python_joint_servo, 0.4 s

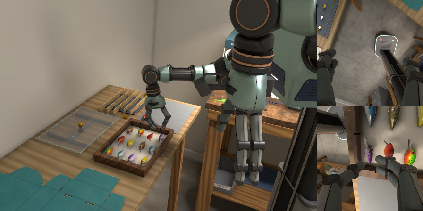R joints -3 31 94 37 -102 26, 352 -383 69, -21 10 -97, 89 -39 -23, 21, tips 0 -20 146, 12 18 147, -12 19 147. L joints 11 117 140 -63 78 -46, 315 327 460, 0 0 -100, 0 -100 0, 126, tips 0 75 145, 12 -74 147, -12 -74 147. Torso joints 934. Base. Camera 504 750 763, -11 -88 -46, -99 9 7
right.servo_j([-0.058, 0.536, 1.638, 0.640, -1.779, 0.453])
right.gripper.move(0.021)
right.move_thumb(0.000, -0.020, 0.146)
right.move_index(0.012, 0.018, 0.147)
right.move_middle(-0.012, 0.019, 0.147)
left.servo_j([0.200, 2.041, 2.439, -1.106, 1.360, -0.801])
left.gripper.move(0.126)
left.move_thumb(0.000, 0.075, 0.145)
left.move_index(0.012, -0.074, 0.147)
left.move_middle(-0.012, -0.074, 0.147)
torso.move(0.934)
base.move(0.000, 0.000, 0.000)

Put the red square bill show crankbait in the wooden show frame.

right.servo_j([-0.047, 0.727, 1.490, 0.765, -1.564, 0.343])
right.gripper.move(0.026)
right.move_thumb(0.000, -0.022, 0.146)
right.move_index(0.012, 0.021, 0.147)
right.move_middle(-0.012, 0.021, 0.147)
